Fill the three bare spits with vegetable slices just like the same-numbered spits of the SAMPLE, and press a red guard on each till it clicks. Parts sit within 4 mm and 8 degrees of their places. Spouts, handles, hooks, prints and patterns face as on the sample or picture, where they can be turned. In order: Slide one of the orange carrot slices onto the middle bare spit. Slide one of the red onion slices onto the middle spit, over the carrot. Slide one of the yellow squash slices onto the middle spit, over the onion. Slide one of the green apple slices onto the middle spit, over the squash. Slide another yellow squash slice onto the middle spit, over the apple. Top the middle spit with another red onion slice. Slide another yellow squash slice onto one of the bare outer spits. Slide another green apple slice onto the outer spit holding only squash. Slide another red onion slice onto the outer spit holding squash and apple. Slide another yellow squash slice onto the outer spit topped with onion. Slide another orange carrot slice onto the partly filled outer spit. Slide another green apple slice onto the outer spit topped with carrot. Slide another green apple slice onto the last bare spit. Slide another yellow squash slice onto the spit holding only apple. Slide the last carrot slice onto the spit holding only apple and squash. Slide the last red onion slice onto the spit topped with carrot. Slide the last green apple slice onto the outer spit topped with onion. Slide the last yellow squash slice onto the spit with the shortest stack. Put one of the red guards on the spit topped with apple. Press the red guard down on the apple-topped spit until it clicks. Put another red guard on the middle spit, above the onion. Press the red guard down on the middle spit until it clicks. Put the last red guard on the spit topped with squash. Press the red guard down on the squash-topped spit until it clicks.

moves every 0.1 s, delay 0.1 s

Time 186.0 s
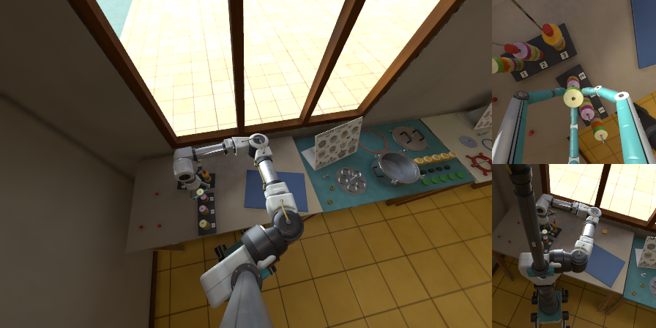C561 R430728331500600500562500422036t500475699i521512699m479512700e511661365

R498506499
R499506499
R500507499
R500509499
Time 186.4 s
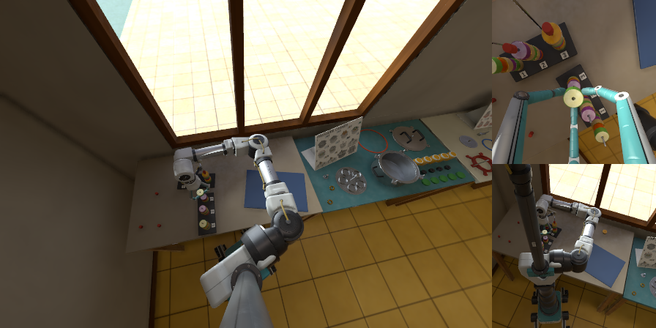C561 R429730331500600500562500422036t500475699i521512699m479512700e511662365

R499514498
R499519498
R499525498
R500528499
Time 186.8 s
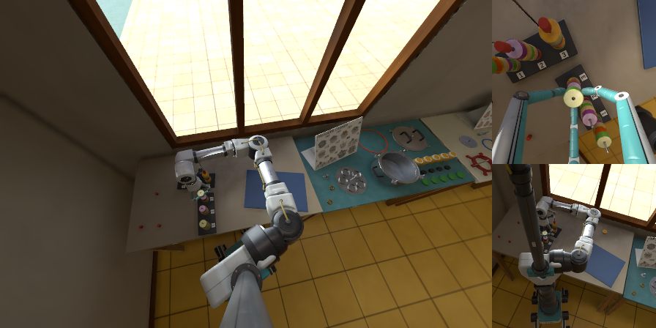C561 R429734331500600500562500422036t500475699i521512699m479512700e511665364

R500526499
R500520499t500504499i494496498m507495497
R500512498t500501499i498499499m502498499
R500506498t500499500i501500500m499500500
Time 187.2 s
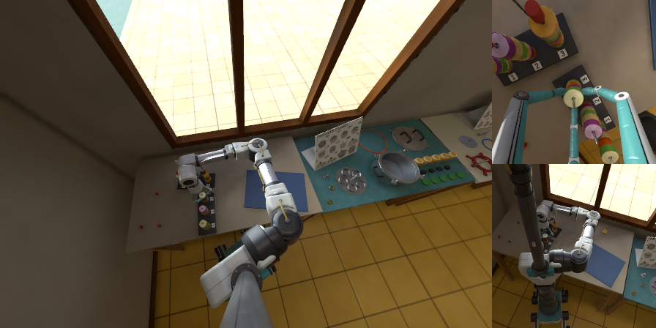C561 R429744331500600500562500422037t500474699i521512699m479512699e511669364

Rt500499500i501501500m499501500
Rt500499500i502501500m498501500
Rt500499500
Rt500499500m499501500
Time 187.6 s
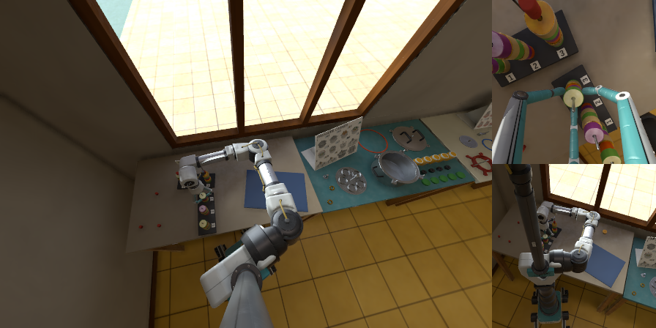C561 R429745331500600500562500422041t500472699i523513699m477513699e511670364

Ri501501500m498501500
R500496499t500497500i503502500m496502500
R500484499t500493500i507504500m493504500
R501470500
R506456505
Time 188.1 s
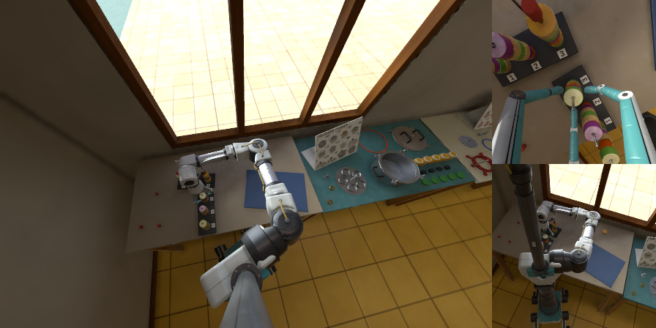C561 R430743331500600500562500422054t500467699i528516699m471517699e511670364

R515452513
R529464527
R541483538
R548500545
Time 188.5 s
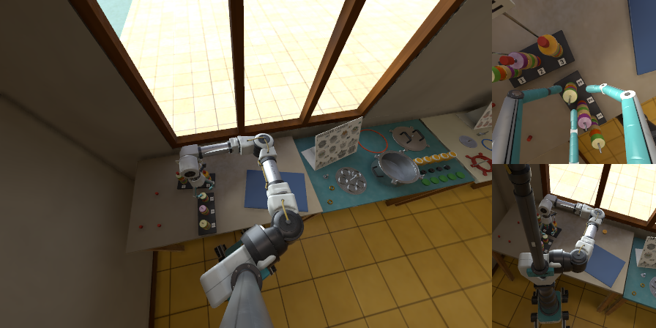C561 R436729337500600500563500422058t500465699i531518699m469518699e517662366

R549509546
R548512545
R548512545
R548512545e556499492
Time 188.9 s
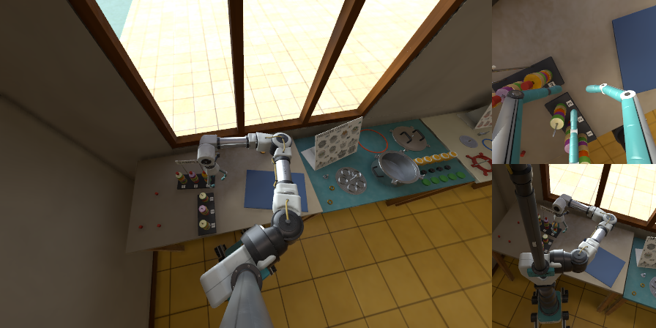C561 R453732354500600500562500422058t500465699i531518699m469518699e538662367

R549513546e554497490
R548513546
R549513545
R548512545
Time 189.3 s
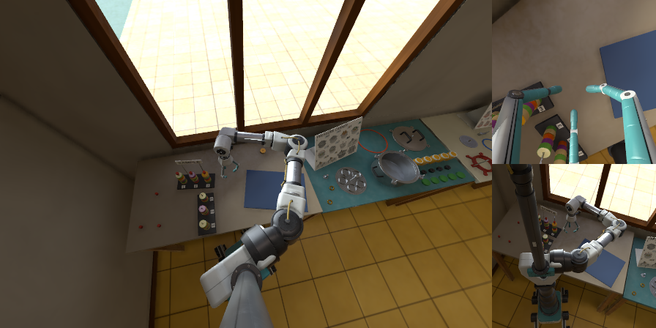C561 R470737370500600500563500422058t500465699i531518699m469518699e556662363

R549512545
R548512546
R548512546
R548512546
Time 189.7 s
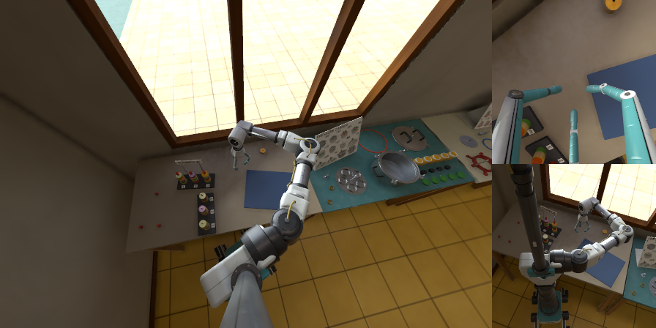C561 R487741387500600500563500422058t500465699i531518699m469518699e569662359

R549512546
R549512546
R548513545e513498493
R548512545
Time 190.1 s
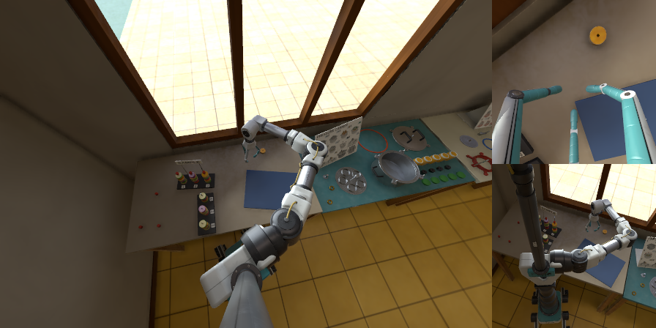C561 R504746403500600500562500422058t500465699i531518699m469518699e577662355

R548512545
R547512544
R544513541
R535512533
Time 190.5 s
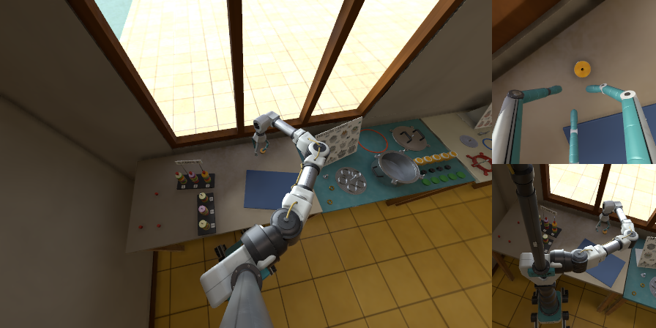C561 R521751420500600500562500422058t500465699i531518699m469518699e579662353

R526513523
R514512512501500500500
R506510504
R500507500
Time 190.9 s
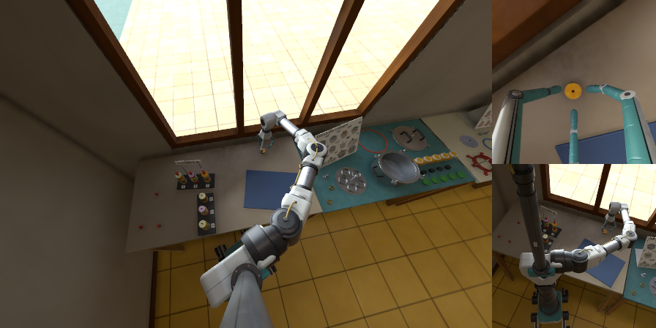C561 R529756428500600500562500422058t500465699i531518699m469518699e577664354

R499504498
hold
R499500498
hold
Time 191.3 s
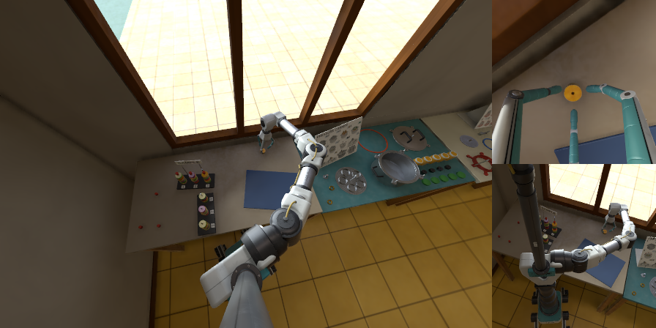C561 R529758428500600500562500422058t500465699i531518699m469518699e577665354

hold
hold
R499507497t500501500i499499500m501499500
R498515497t500503500i496498499m505497499
R498520497t500501500i499500500m501499500
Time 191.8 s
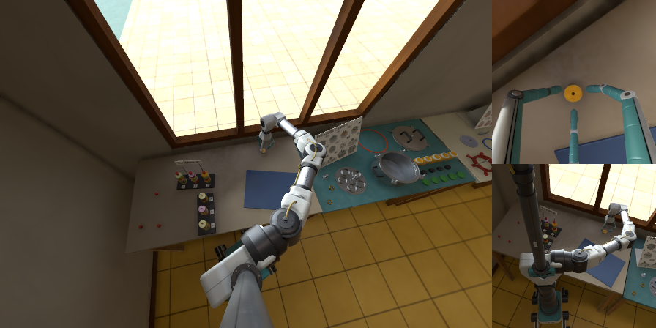C561 R529760428500600500562500422057t500465699i530517699m470517699e577665354

R499518498t500503500i496498500m504498500
R500512498t500501501i500500501m501500501
R500506498t500506501i497498501m504498501
R500502498t500504500i496498500m504498500
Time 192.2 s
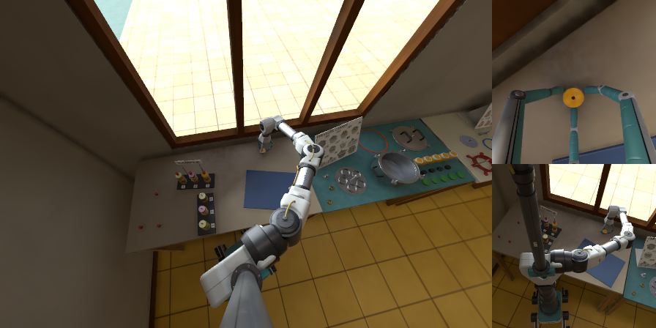C561 R529766427500600500562500422050t500468700i527516699m473516700e575668354

Rt500506500i496497500m505497500
Rt500504500i496497500
Rt500504499i496497499m505497499
Rt500508497i491495497m511493496
